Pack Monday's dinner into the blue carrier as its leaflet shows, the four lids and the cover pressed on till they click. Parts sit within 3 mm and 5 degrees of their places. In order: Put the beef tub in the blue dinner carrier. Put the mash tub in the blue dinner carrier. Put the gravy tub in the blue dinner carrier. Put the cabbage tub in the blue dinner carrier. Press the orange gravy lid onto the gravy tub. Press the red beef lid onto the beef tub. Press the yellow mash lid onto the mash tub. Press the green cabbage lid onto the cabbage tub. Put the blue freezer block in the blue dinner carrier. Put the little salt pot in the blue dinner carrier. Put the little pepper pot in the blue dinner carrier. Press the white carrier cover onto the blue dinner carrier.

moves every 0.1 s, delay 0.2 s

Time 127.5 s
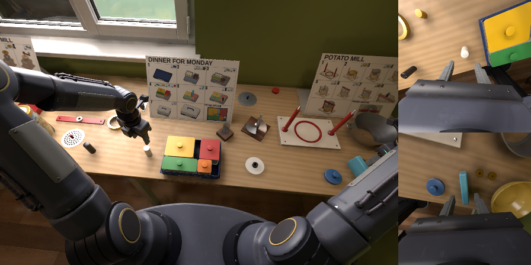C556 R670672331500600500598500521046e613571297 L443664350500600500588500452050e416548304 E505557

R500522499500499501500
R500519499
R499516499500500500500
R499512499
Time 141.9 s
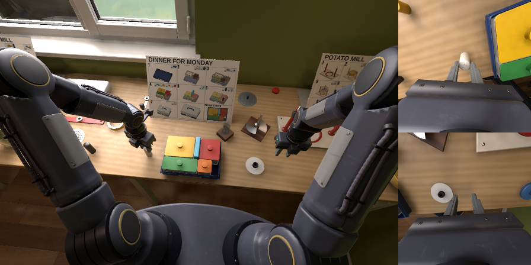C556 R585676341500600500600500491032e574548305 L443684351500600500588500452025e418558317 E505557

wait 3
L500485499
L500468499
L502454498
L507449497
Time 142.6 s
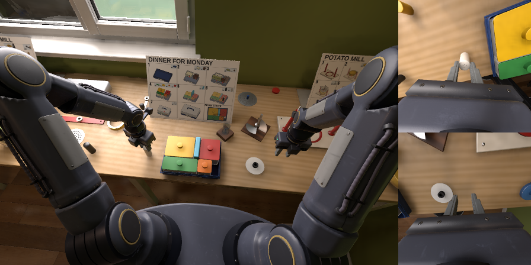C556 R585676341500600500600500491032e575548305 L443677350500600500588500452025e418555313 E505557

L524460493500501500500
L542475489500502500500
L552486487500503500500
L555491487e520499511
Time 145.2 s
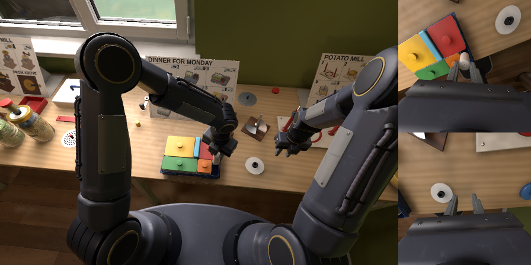C556 R585676341500600500600500491032e574548305 L518666334500600499582500443025e462554322 E505557

L499510499
L498510499
L497510499
L497511499
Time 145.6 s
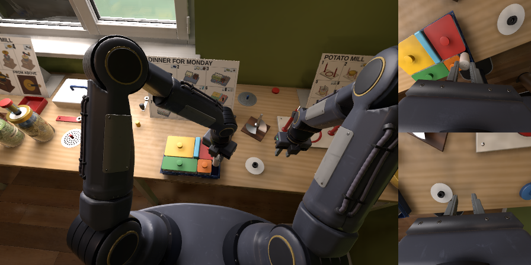C556 R585676341500600500600500491032e574548305 L518670334500600499582500443025e464556324 E505557

L499511499
L500512499
L500513500
L500512500
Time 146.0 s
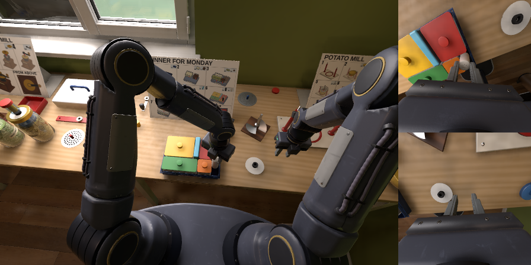C556 R585676341500600500600500491032e574548305 L517675334500600499582500443025e466558326 E505557

L500511500
L500509500
L499508499
L499505499
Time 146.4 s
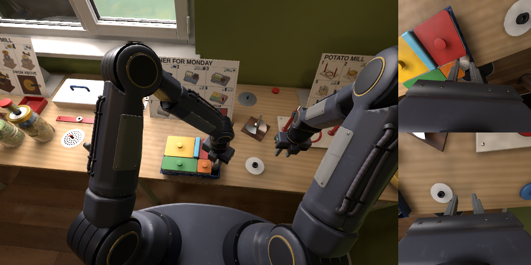C556 R585676341500600500600500491032e574548305 L518681334500600499582500443025e469561327 E505557

L499503499
hold
hold
L499500499500500500512
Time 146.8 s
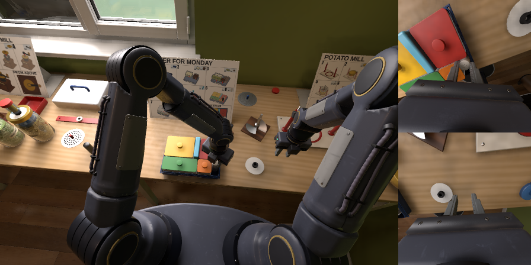C556 R585676341500600500600500491032e574548305 L517683334500600500582500443025e470562328 E505557

hold
hold
hold
hold
hold
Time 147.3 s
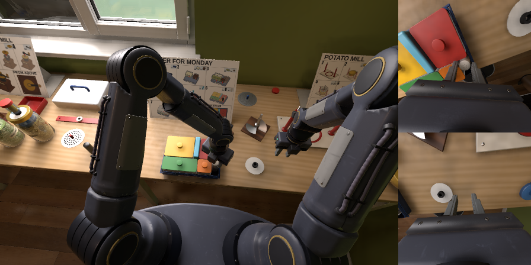C556 R585676341500600500600500491032e574548305 L517683334500600500582500443037e470562328 E505557

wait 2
R500486499 L499485500
R502475499 L495470500500500500512
R514480497501500500500 L481466502
R526495496 L464473504e459483491
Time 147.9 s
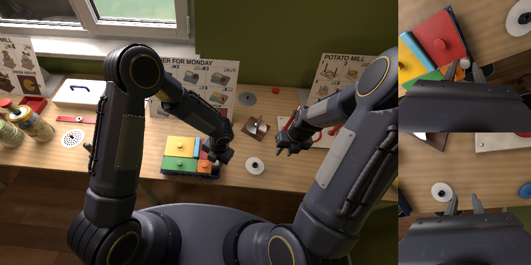C556 R585671341500600500600500491032e574545301 L517677334500600500582500443037e467559325 E505557

R529509497 L453484507499499500500
R525515498 L447491509
R518514498 L445495508500499500500
R511509498 L445496507
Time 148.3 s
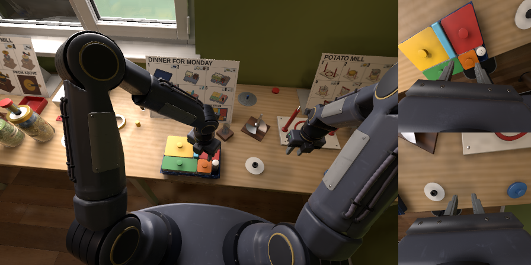C556 R596673340499600500600501491032e581548301 L499669337500600499583499444049e449552321 E505557

R505504498 L445496507500499501500
L445497508500498501500
L445497508
L444496508500499500500
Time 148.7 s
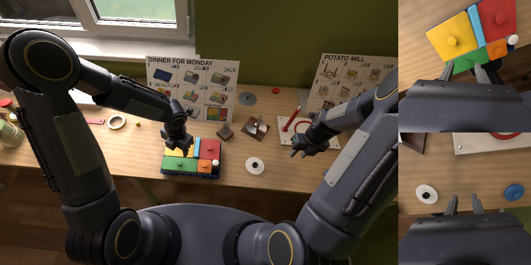C556 R600676340500600500600500491032e583550303 L476668340500600499584500445049e433549314 E505557

L444496508500499500500
L444496508e470499480
L444496507500499500500e473500481
L444496508500498500500e477501482
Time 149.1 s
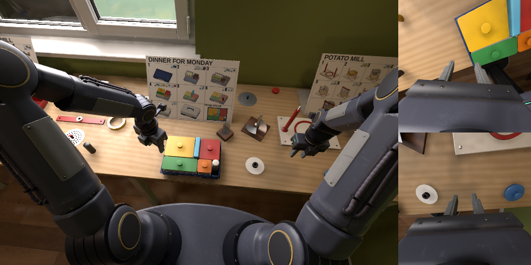C556 R600675340500600500600500491032e583550303 L452666344500600499584499446049e420547305 E505557

L446496508e481502484
L446496508501499501500e483502486
L446496507
L446496507500499501500
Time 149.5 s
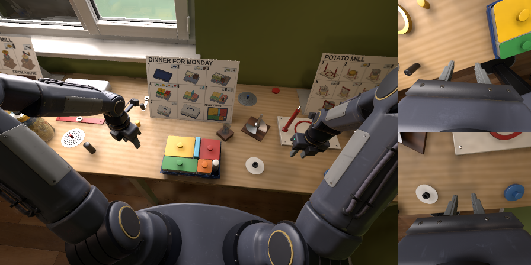C556 R600675340500600500600500491032e583549302 L429665347500600499585499448049e411548298 E505557

L445496508
L445496508500499500500
L445496507500498500500
L447497507
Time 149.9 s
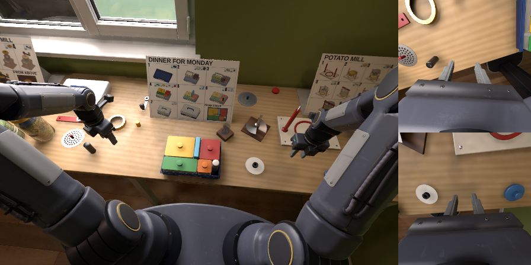C556 R600676340500600500600500491032e583550303 L405663351500600499586499449049e405550294 E505557

L447498508
L452501507501499500500
L465511505
L480520502
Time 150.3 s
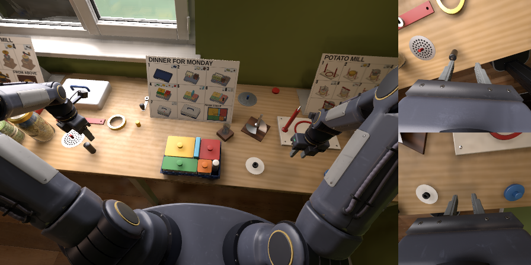C556 R600675340500600500600500491032e583550303 L383663354501600499587499451049e399556294 E505557

L491521501
L497516499e493511504
L500507499
hold
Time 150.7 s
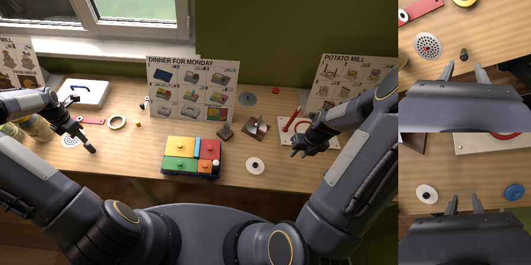C556 R600675340500600500600500491032e583550302 L377671355501600500587499451049e395562297 E505557

hold
hold
hold
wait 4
L500510499
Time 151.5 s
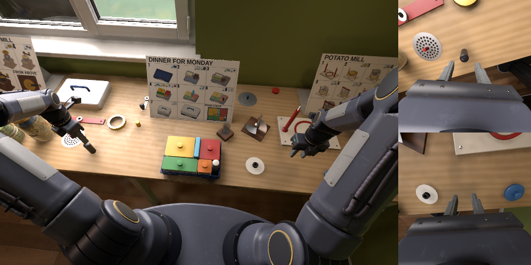C556 R600675340500600500600500491032e583550303 L377671355500600500587500451049e394563297 E505557

L500520499500500501500
L500523499
L501520499
L500516499
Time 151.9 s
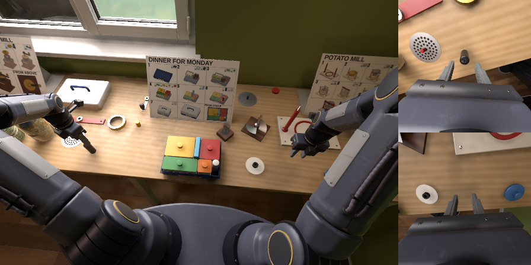C556 R600675340500600500600500491032e583550303 L377678355500600499587500451049e393566300 E505557

L500512499
L500507499
hold
hold
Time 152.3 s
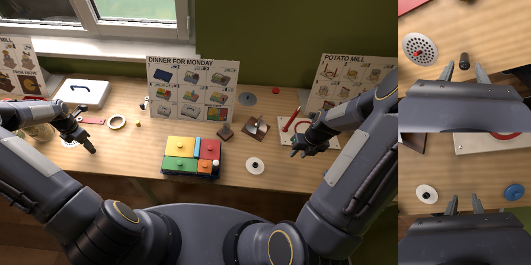C556 R600675340500600500600500491032e583550303 L377684355500600500587500451049e392570302 E505557

L501498499500499500460
L501498499500499500460
L500499499500500500460
L500499499501500500460
L500499499501500500467
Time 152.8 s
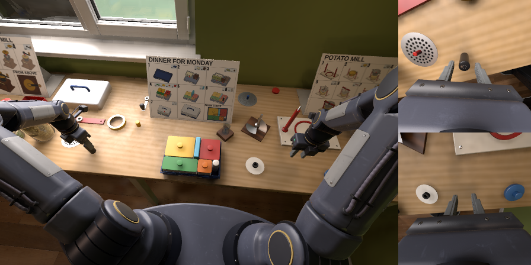C556 R600675340500600500600500491032e583550303 L377684355500600500588500452040e392570302 E505557

hold
hold
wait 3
L501485499
L501469499
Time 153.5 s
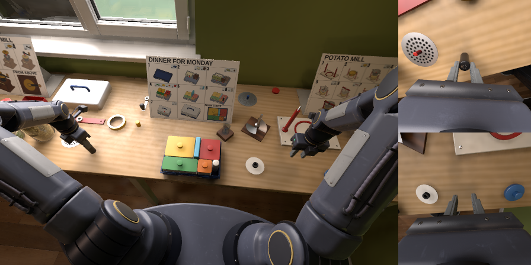C556 R600675340500600500600500491032e583550303 L377684355500600500588500452025e392569301 E505557

L502455499
L506450498
L522459495
L539472491499499500500
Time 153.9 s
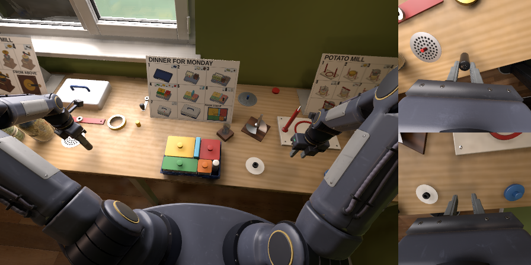C556 R600675340500600500600500491032e583550303 L378670355499600501588501452025e396560296 E505557

L549486489499498500500
L553493488
L553497487500498499500e514487495
L555496488e513489496
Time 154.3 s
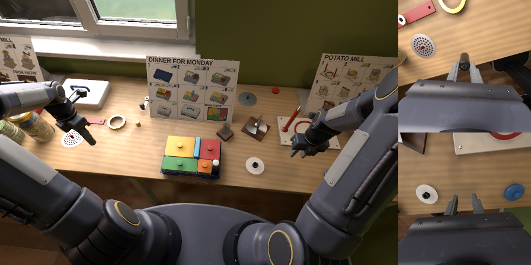C556 R600675340500600500600500491032e583550303 L394660352499600500588501453025e404550292 E505557

L554496488500498500500
L556497488500498500500
L554497488
L554497487500499499500
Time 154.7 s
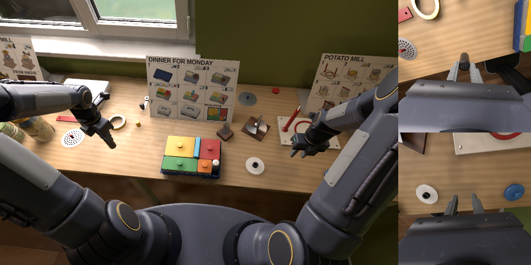C556 R600675340500600500600500491032e583549303 L417659347499600500590501456025e411545291 E505557

L554497487500498499500
L553497488
L553497488500498500500
L555497488
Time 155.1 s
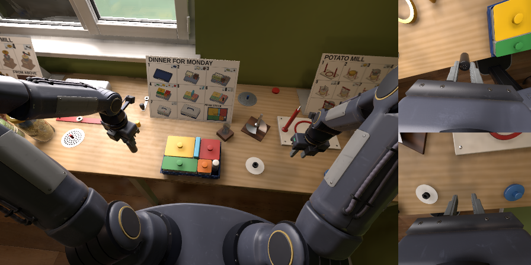C556 R600675340500600500600500491032e583549303 L440658342499600500591501458025e417542294 E505557

L555497487499498499500
L553496488500498499500e518502518
L553497488500498500500e521503519
L553497488e526503520
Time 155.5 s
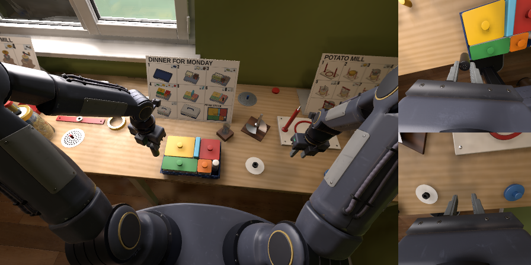C556 R600675340500600500600500491032e583549303 L464657337499600500592500460025e425542301 E505557

L553497488500498499500e529503519
L554496487500498499500e532504518
L554497487500498499500
L553497488
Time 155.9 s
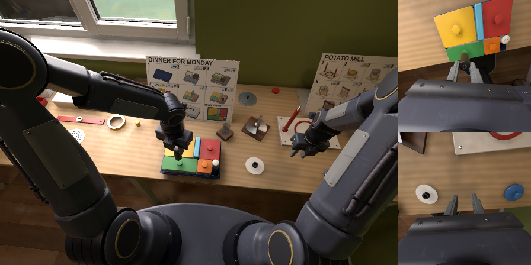C556 R600676340500600500600500491032e583550303 L487656333499600500593501463025e438543309 E505557

L552498488500499500500
L548502489500498500500
L535512492
L520521495
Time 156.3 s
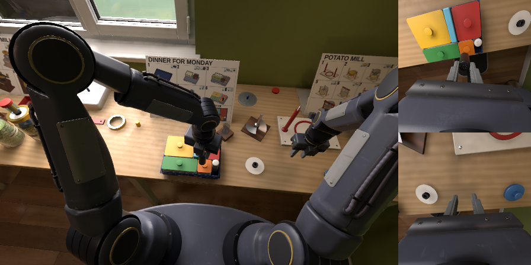C556 R599675340500600500600500491032e583549303 L509655328499600500594501465025e454546314 E505557

L508521497
L502515498
L499507499
hold
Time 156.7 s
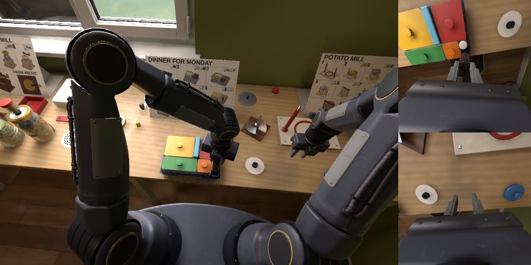C556 R599675340500600500600500491032e583549302 L517663326499600500594501466025e462550318 E505557

hold
hold
L499500499
hold
hold
